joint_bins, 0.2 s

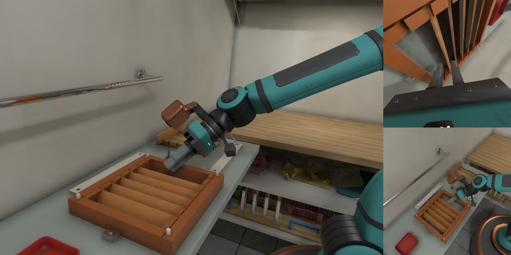R joints -20 -20 139 57 31 -24, 477 252 54, 43 61 -66, -16 77 61, 20. Camera 96 704 345, 56 -77 -30, -80 -60 6

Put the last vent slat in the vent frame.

146 130 122 128 151 98 46
